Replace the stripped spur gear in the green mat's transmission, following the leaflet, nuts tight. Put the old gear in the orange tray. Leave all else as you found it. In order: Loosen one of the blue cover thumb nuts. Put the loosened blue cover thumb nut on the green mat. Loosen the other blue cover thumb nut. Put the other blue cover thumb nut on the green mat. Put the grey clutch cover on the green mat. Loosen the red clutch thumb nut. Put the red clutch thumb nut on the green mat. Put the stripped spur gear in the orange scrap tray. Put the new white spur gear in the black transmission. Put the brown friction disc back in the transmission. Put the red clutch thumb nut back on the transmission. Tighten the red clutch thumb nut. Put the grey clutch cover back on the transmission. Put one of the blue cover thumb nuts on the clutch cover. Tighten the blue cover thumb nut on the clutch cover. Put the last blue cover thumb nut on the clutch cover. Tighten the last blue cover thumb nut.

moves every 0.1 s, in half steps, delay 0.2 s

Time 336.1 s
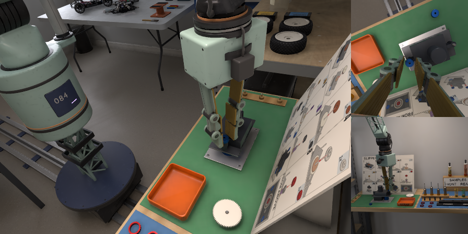C540 R513594341500600500591500542029e443426387

R500500500500580500500
R500500500500580500500
R500500500500580500500
R500500500500580500500
R500500500499580498500
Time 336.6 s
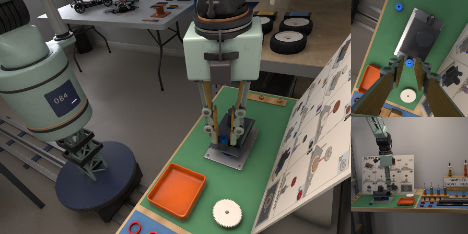C540 R513595341500600500596500470029e443427387

R500500500499580498500
R500498500500580500500
R500500500502580499500
R500502500502580499500
R500500500500580500500
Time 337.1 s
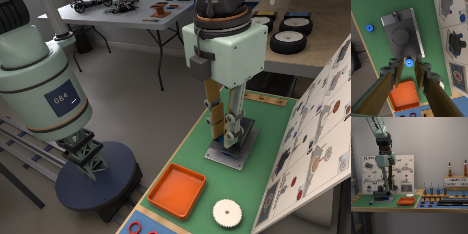C540 R513594341500600500558500418029e443426387

R500500500500580500500
R501500502500574500500
R500500500500548500500
hold
hold
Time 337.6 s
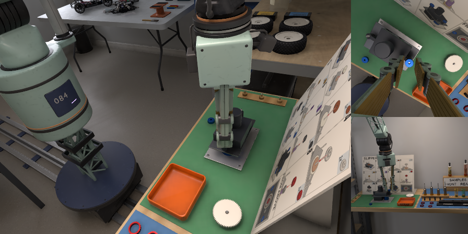C540 R513595341500600500485500401029e443426387

hold
R500500500500496500471
R500500500500490500500
R500500500500464500500
R500500500500436500500
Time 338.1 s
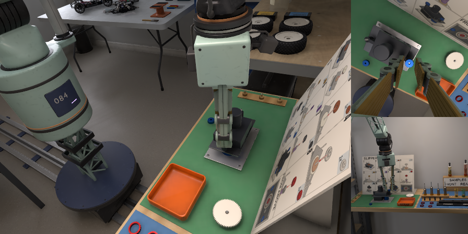C540 R513595341500600500483500401025e443427387

R500500500500422500500
R500500500500418500500
R500500500500418500500
R500500500500420500500
R500500500500420500500
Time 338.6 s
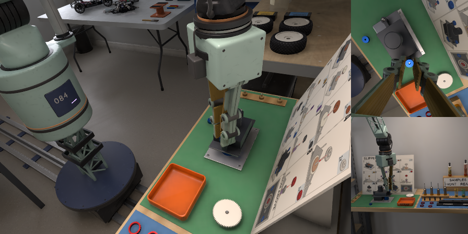C540 R513595341500600500542500409019e443427387

R500498500500420500500
R500498500500420500500
R500500500500420500500
R500500500500420500500
R499500498500420500500
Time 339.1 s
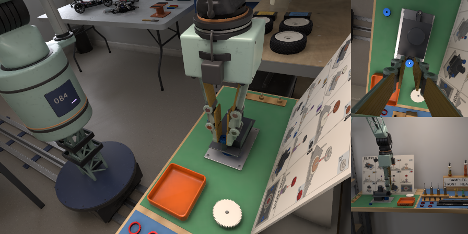C540 R513595341500600500592500460019e443427387

R499500498499420498500
R500500500500420500500
R500500500500420500500
R500500500500420500500
R499500498499420498500
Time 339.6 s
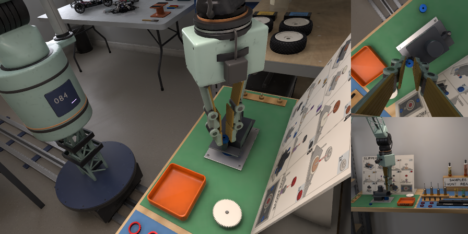C540 R513595341500600500595500531019e443427387

R502498499498420501500
R502498499500422500500
R502498499500420500500
R499500498499420498500
R500500500499420498500
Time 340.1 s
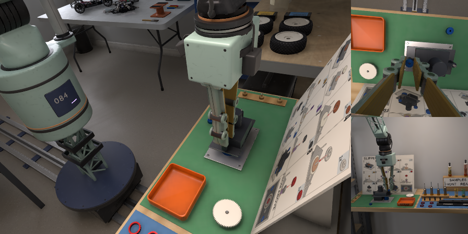C540 R513595341499600501550500586019e443427387

R502500499500420500500
R502500499500420500500
R502500499500420500500
R500500500499420498500
R502500499499420498500
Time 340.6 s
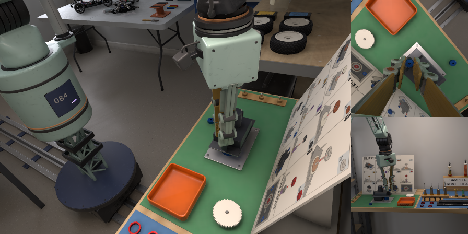C540 R513595341500600500480500598019e443427387

R500500500500420500500
R502500499500420500500
R500500500498420501500
R500500500499420498500
R500498500500420500500
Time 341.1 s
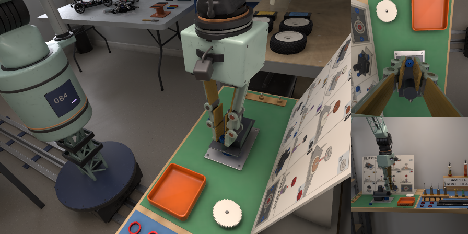C540 R513595341500600500420500560019e443427387

R500498500500420500500
R501498502500422500500
R500496500500420500500
R500496500500426500500
R500498500500452500500
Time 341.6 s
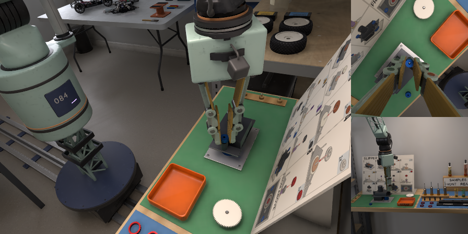C540 R513594341500600500400500492019e443426387

hold
hold
hold
R500488500
R496476501500504500500
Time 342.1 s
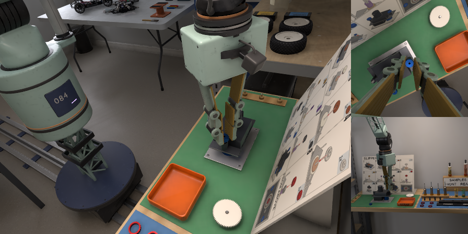C540 R513594341500600500407500464019e443426387

R486472508500516500500
R474482517500534500500
R453504533500550500500
R435524544501558502500
R433548545501544502500
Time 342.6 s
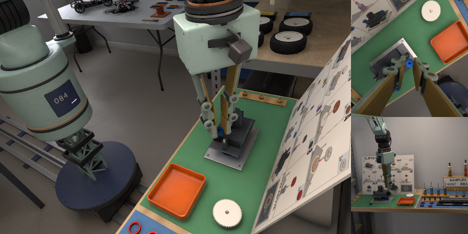C540 R509589344501600499402501480019e439422389

R441556541502526501500
R458560528503512503500
R476556517
R489550507
R497544503
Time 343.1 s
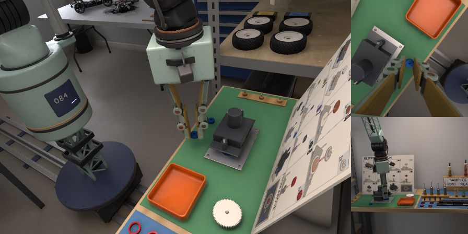C540 R495602353501600500400501509019e438420391

R500534500
R502526499
R500518500
R500512500
hold
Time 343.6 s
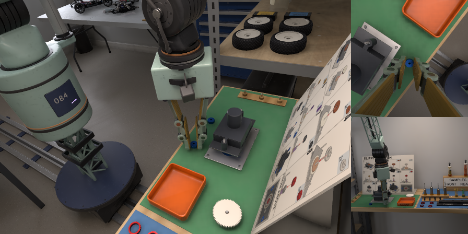C540 R494612354499600500400499508019e443426387

hold
R500502500499500498511
hold
hold
hold
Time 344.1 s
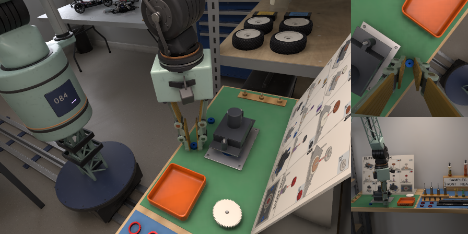C540 R494612354500600500400500508026e443427387

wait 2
R500484500
R500466500
R500438500
R504420499501504502520
R519406501501522502500
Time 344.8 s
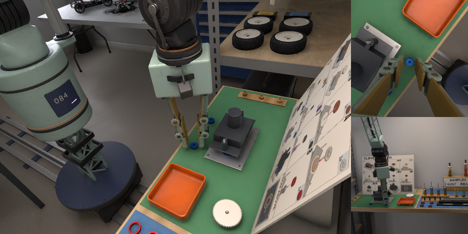C540 R494608354501600500400501508031e441424388

R538406502501540502500
R569418504501556502500
R592434504501560502500
R599464504502544501500
R588492505502522499500
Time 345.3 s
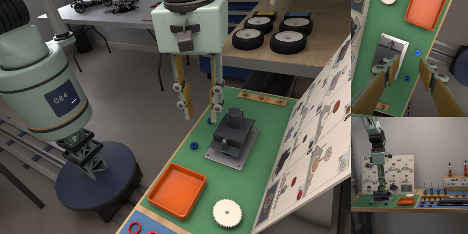C540 R504585354500600499408501538051e434414396

R565520501
R540538504
R519546501
R506542500
R502530499
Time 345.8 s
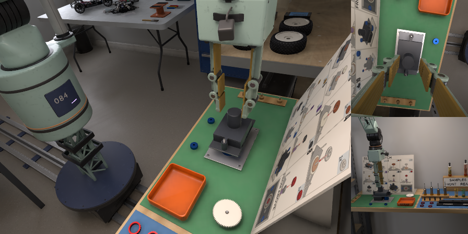C540 R521586355499600500414499551051e444422397

R499518498
R500510500
R500504500500500500460
R500500500500500500460
R500500500500500500460
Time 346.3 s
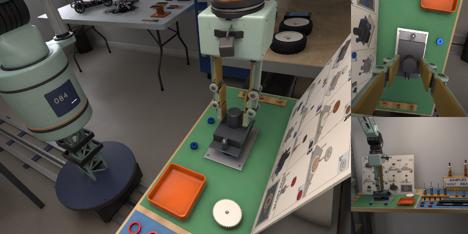C540 R522593355500600500414500551051e447426396

R500500500500500500460
R500500500500500500465
hold
hold
hold
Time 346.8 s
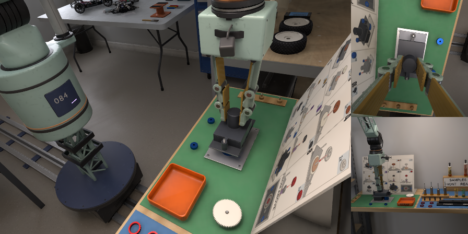C540 R522592355500600500414500551034e447426396

R500486500
R500468500
R500448500
R500438500
R502434499500502500500
R505436505500508500500
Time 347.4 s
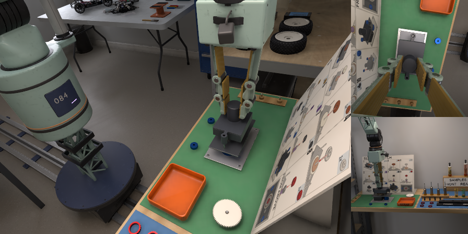C540 R522585355500600500414500551034e445422397

R517454516501528502500
R531472531501548502500
R547492545501564502500
R556498555500572500500
R561506558500574500500
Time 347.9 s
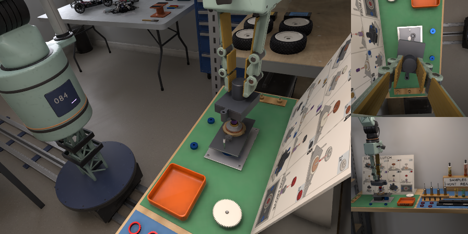C540 R526573359500600500429500571034e441417402

R561516558499574498500
R559536557501576498500
R553554552501576498500
R541566539501576498500
R526568526501574496500
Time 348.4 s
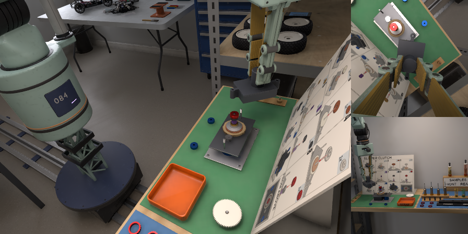C540 R541578374499600500490500600034e451423409

R513566511501568496500
R503562503499560496500
R498556499499538498500
R498550499499516498500
R499538498
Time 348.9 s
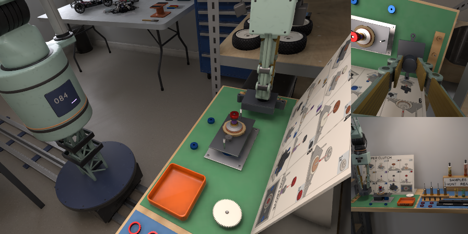C540 R546593379499600500545500589034e461433410

R500530500
R500520500500500500500
R500512500
hold
hold
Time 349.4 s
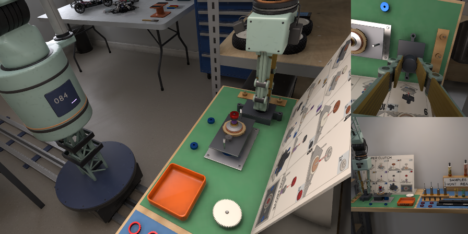C540 R546603379500600500551500586034e464438409

R500502500500500500511
hold
hold
hold
hold
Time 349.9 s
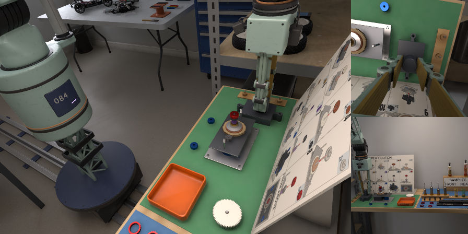C540 R546603379500600500551500586043e464439408

hold
R500486500
R500468500500502500487
R498442499500508500500
R495428495500516500500
R486424485500536500500
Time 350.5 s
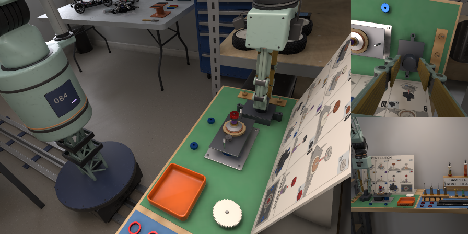C540 R546599379500600500552500585045e463437409

R477432477500554500500
R464458466501566502500
R456480458502570501500
R449496450502572501500
R446500446501570502500
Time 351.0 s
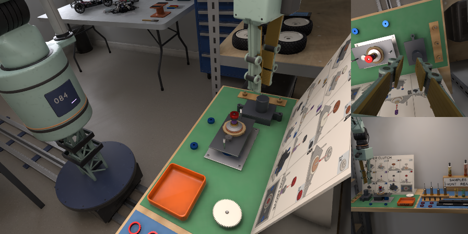C540 R541584375501600499579500562032e454426409

R445502449501570502500
R449500450501570502500
R455498456501570502500
R464500466499570502500
R473506476499570502500
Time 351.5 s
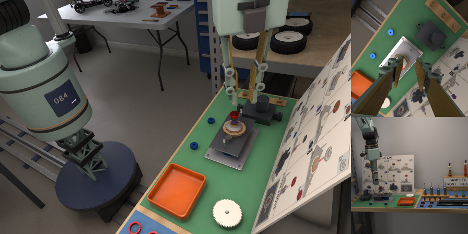C540 R527583360501600501600499495032e446422401

R483512484499570502500
R492522492501570502500
R497528497501568502500
R499524498498556501500
R500514500498540501500
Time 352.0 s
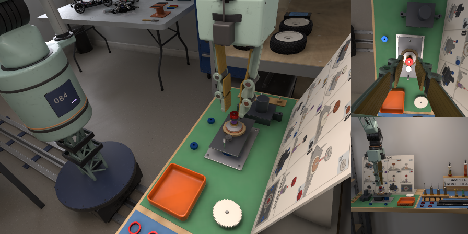C540 R521586355500600501577500437032e444422397

R500506500498520501500
R500502500500506500500
hold
hold
R500500500500500500480
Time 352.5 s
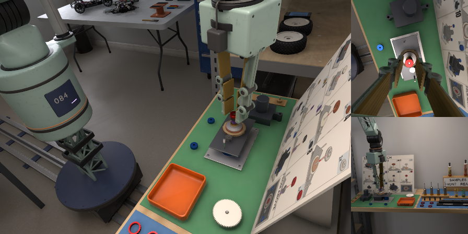C540 R522589355500600500559500419032e446424396

hold
hold
hold
hold
hold
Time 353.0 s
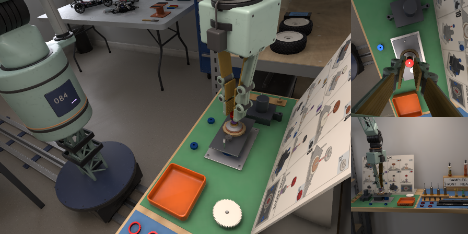C540 R521589355500600500559500420020e446424396

R500500500499494498500
R500500500499466498500
R500500500500436500500
R500500500499420502500
R500500500498416501500
R500500500500418500500
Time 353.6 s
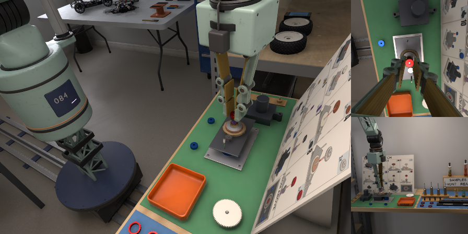C540 R521589355501600500576500435019e446424396

R500500500502418499500
R500500500500418500500
R500500500498418501500
R500500500498418501500
R500500500500418500500
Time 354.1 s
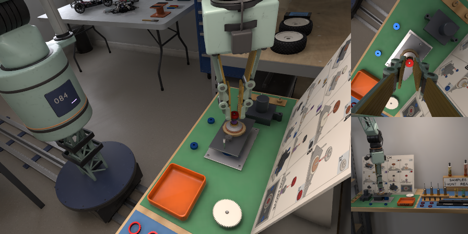C540 R522589355500600500600500504019e446424396

R500500500500418500500
R500500500500418500500
R500500500500418500500
R500500500500418500500
R500500500500418500500
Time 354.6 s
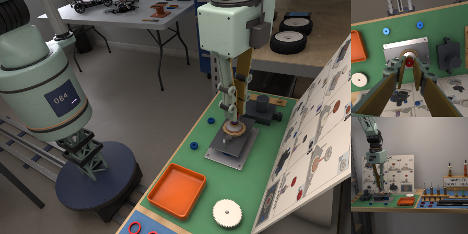C540 R522589355500600500570500571019e446424396

R500500500500418500500
R500500500500418500500
R500500500498416501500
R500500500498418501500
R500500500498418501500
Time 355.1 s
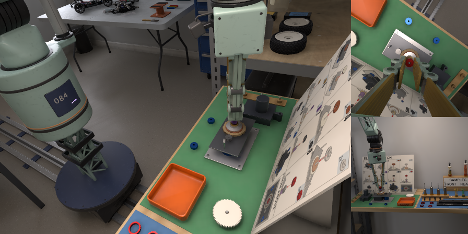C540 R522589355500600500511500599019e446424396

R500500500500418500500
R500500500500418500500
R499500498500418500500
R500500500500418500500
R500500500500418500500
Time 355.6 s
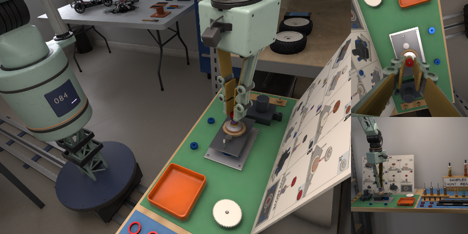C540 R522589355500600500434500576019e446424396

R500500500500418500500
R499500498500418500500
R499500498500418500500
R500500500500418500500
R500500500500418500500
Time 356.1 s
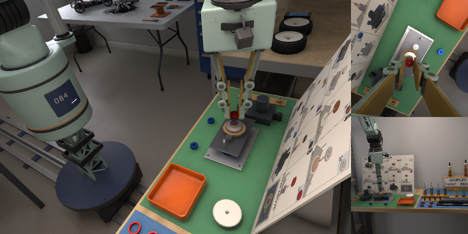C540 R522589355500600500401500511019e446424396

R500500500500418500500
R499500498499422498510
R500500500499448498509
R500500500500476500500
hold
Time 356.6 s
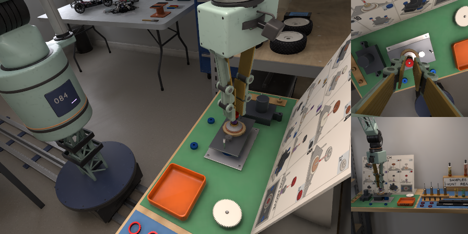C540 R522589355500600500419500441022e446424396

hold
hold
hold
R500500500500532500500
R500500500500564500500
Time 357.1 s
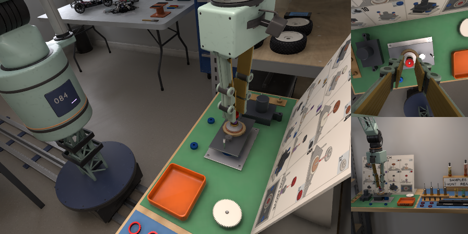C540 R522589355500600500426500433029e446424396

R500500500500580500500
R500500500500582500500
R500500500500582500500
R500500500500580500500
R500500500500580500500
